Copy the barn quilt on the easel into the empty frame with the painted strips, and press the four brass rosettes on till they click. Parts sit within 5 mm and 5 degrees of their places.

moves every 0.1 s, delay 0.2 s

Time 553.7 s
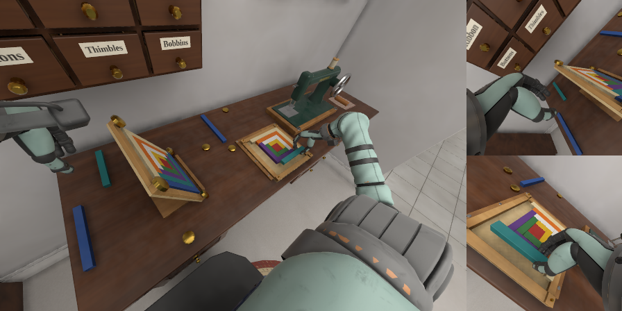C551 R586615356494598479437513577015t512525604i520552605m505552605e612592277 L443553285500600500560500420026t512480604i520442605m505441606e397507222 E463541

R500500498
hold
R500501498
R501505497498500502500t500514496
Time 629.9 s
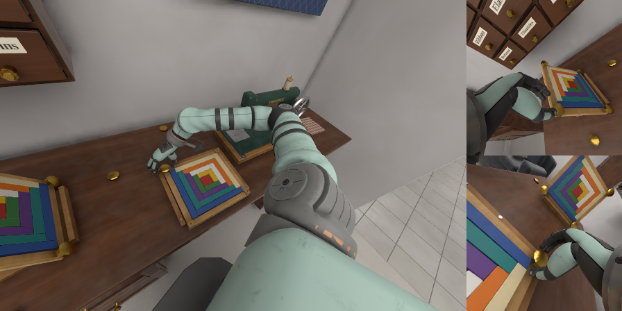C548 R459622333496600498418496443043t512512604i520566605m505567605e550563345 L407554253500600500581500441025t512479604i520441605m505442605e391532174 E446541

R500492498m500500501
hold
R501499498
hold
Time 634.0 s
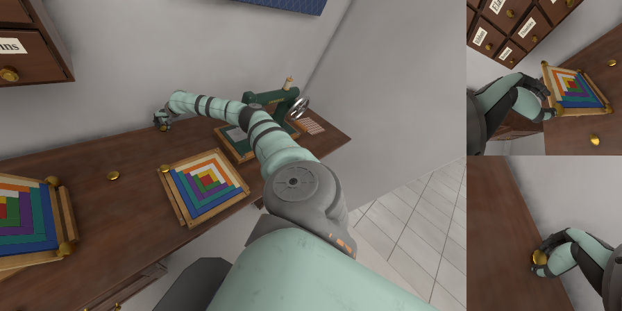C548 R441627391497600501410496543029t513519604i520561605m505560605e527567346 L407554253500600500581500441025t512479604i520441605m505442605e391532174 E446541

Rt501514497m500493498
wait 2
Re493510496
Re493518494
Re493524492
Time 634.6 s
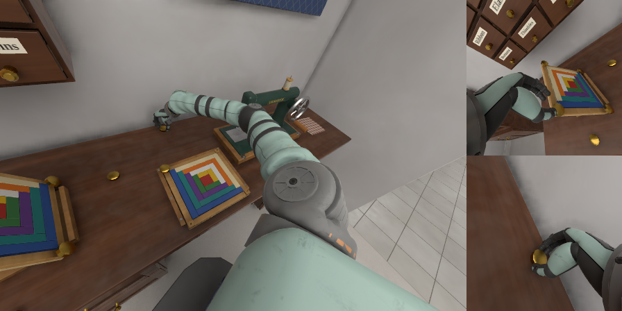C548 R441627391497600501410496543027t513520604i520560605m505560604e527567346 L407554253500600500581500441025t512479604i520441605m505442605e391532174 E446541

Re491526490
Re489526489
Re487525488
R501500498501500500500e485524487
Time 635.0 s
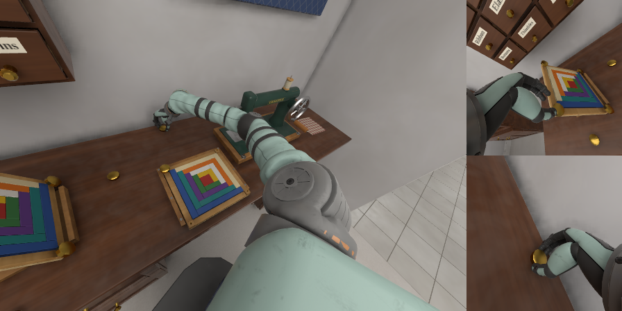C548 R441627390496600501410496543027t513520604i520560605m505560604e528575343 L407554253500600500581500441025t512479604i520441605m505442605e391532174 E446541

Re484520487
R501501497
hold
hold
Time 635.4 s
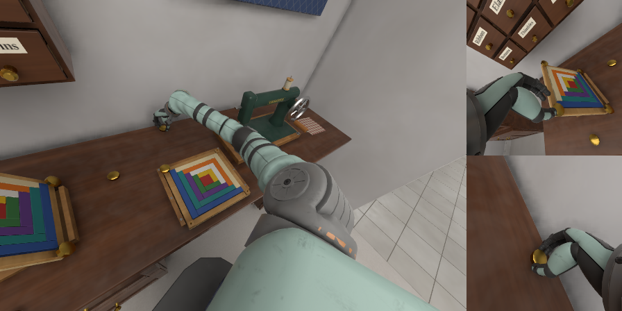C548 R441627391496600502410496543027t513520604i520560605m505560604e525585338 L407554253500600500581500441025t512479604i520441605m505442605e391532174 E446541

hold
R501494497
R502485496
R508474491 L500500498
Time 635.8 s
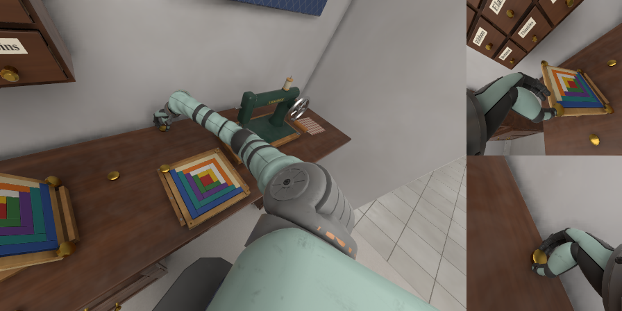C548 R441627391497600502410496543027t513521604i520560605m505560605e525585338 L407554253500600500581500441025t512479604i520441605m505442605e391532174 E446541

R516469485
R526479477501502501500
R535491471501503502500
R541498470500503502500e547507493
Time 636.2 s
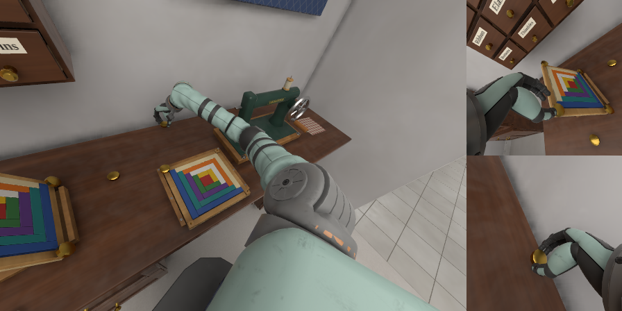C548 R447616385496600503411495545027t513520604i520560605m505560605e536583340 L407554253500600500581500441025t512479604i520441605m505442605e391532174 E446541

R545501471500503502500
R548499474500503501500
R549495477500502500500
R550494481500500500500
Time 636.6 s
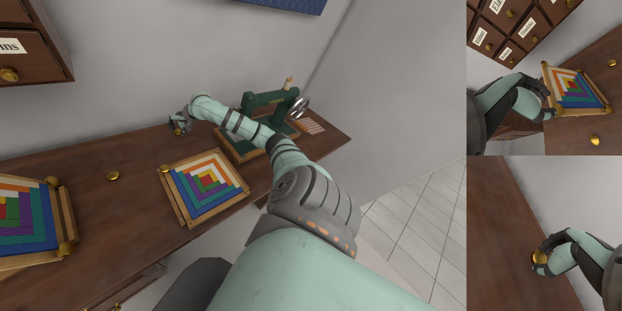C548 R464615374493600505413491548027t513520604i520560605m505560605e554584337 L407554253500600500581500441025t512479604i520441605m505442605e391532174 E446541

R550494484499498499500e543485484
R550497487498497498500e537488482
R548500489498497498500
R541503490498497498500
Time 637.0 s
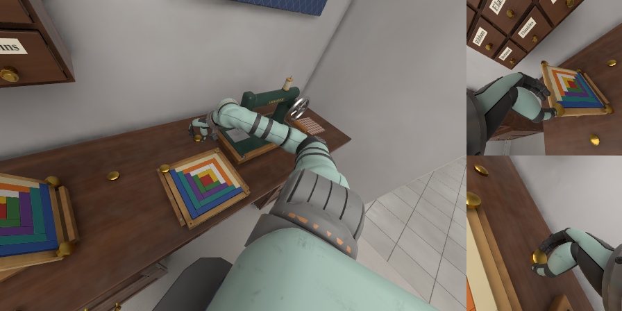C548 R485612367493600505412492547027t513520604i520560605m505560605e577577331 L407554253500600500581500441025t512479604i520441605m505442605e391532174 E446541

R533505492498497498500
R522506494
R512506496
R505504497500500499500
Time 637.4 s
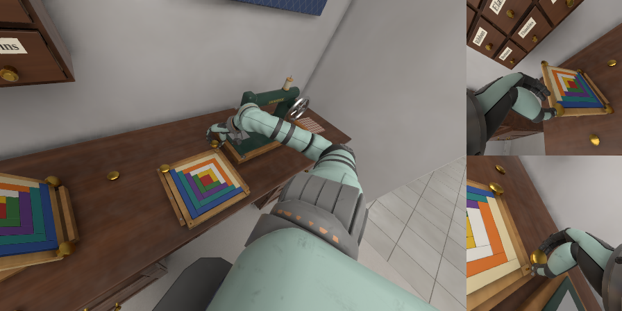C548 R502614364495600502410495544027t513520604i520560605m505560605e591574321 L407554254500600500581500441025t512479604i520441605m505442605e391532174 E446541

R502501498
hold
hold
R500503497499499499500
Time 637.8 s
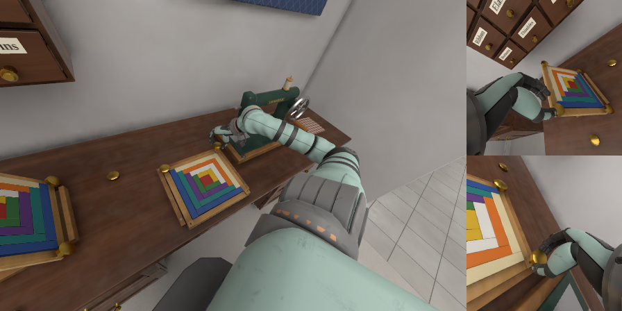C548 R504615364496600502410495544027t513520604i520560605m505560605e593574319 L407554254500600500581500441025t512479604i520441605m505442605e391532174 E446541

R501506497
R501507498
R500508498
R500507498
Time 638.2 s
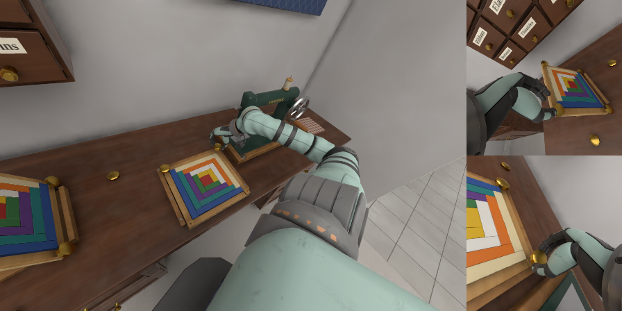C548 R504617363497600501410497543027t513520604i520560605m505560605e593574319 L407554254500600500581500441025t512479604i520441605m505442605e391532174 E446541

R501505498
R501504498
R500504498
R500502498
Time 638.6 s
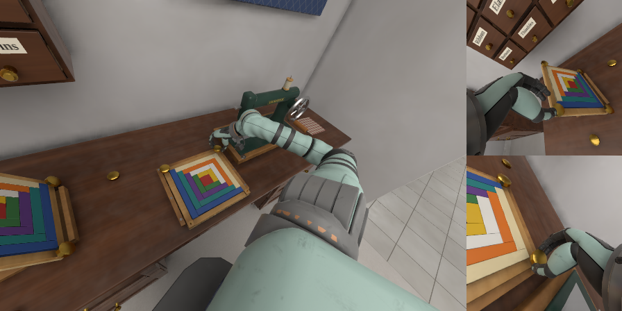C548 R504619363497600501410497543027t513520604i520560605m505560605e593576319 L407554254500600500581500441025t512479604i520441605m505442605e391532174 E446541

hold
hold
R501502498t501522493i499489498m499489497
R501504498t502528489i499486496m499486495
R500504498t502529489m499485495
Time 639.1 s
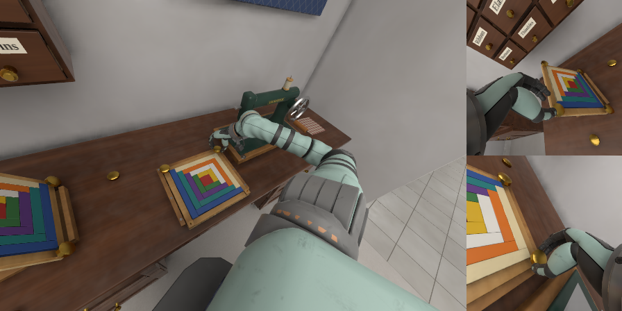C548 R504620363497600501410497543027t513520604i520560605m505560605e593576319 L407554254500600500581500441025t512479604i520441605m505442605e391532174 E446541

R500505498t502529488i498485496m500484494
R500506499
R500506499
hold
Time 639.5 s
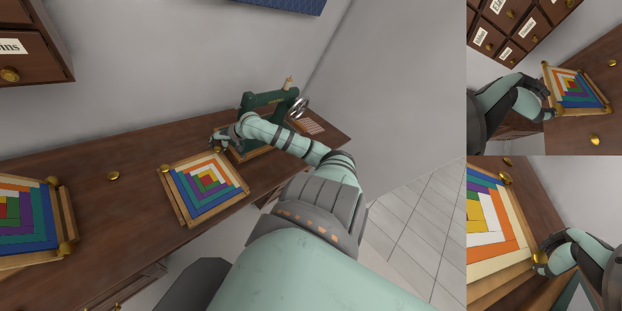C548 R504622364497600501410496543025t512522604i521559605m504560605e593577319 L407554254500600500581500441025t512479604i520441605m505442605e391532175 E446541

hold
R501502499
R501500498t503523493i498489498m500488497
Rt501508498i499496499m500496499
Rt500499500i500500499m500500499
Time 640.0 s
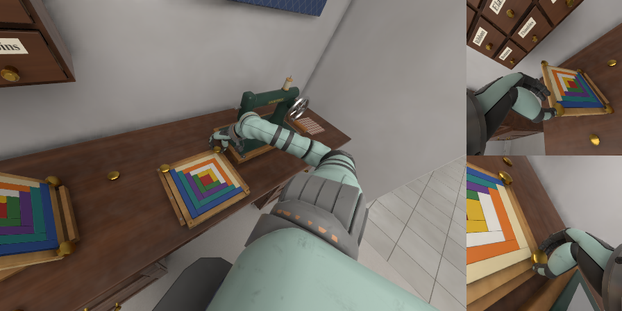C548 R504621364497600501410497543025t512521604i520559605m505559604e593577319 L407554254500600500581500441025t512479604i520441605m505442605e391532175 E446541

Rt500499500i500501500m500501500
Rt500498500i500501500m500502500
Rt500498500i500502500m500502500
Rt500493500i500505500m500505500
Ri500507500m500506500
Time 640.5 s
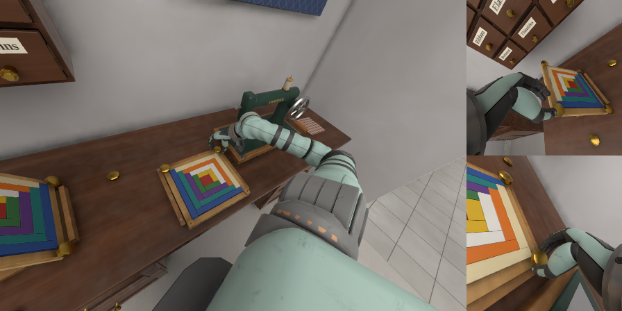C548 R504622363497600501410497543031t512519604i520561605m505562605e593577318 L407554254500600500581500441025t512479604i520441605m505442605e391532174 E446541

Ri500505500m500504500
Ri500501500m500501500
R500499499
R500495499t501500501e495503504
R500492498
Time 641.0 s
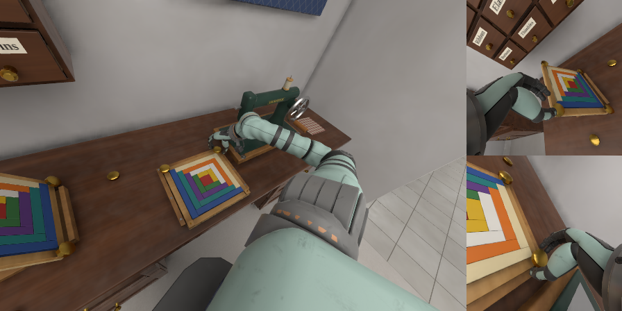C548 R504622363497600501410497543042t512512604i521567605m505567605e593577318 L407554254500600500581500441025t512479604i520441605m505442605e391532174 E446541

hold
hold
hold
R499493498
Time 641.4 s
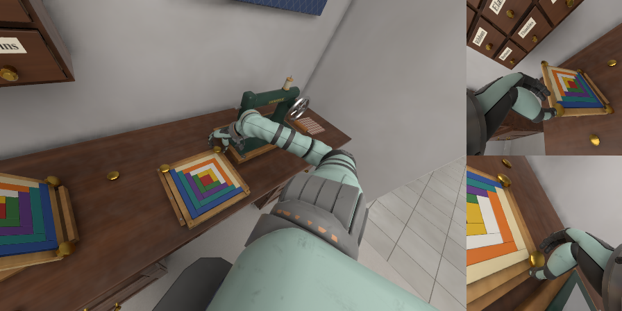C548 R504619363497600501410497543042t513512605i520566605m505567605e593576318 L407554253500600500581500441025t512479604i520441605m505442605e391532174 E446541

R496485496500499500500
R485480490500497500500m501500501
R472477485500494500500t500498500i500502501m501502501
R462482481500489500500
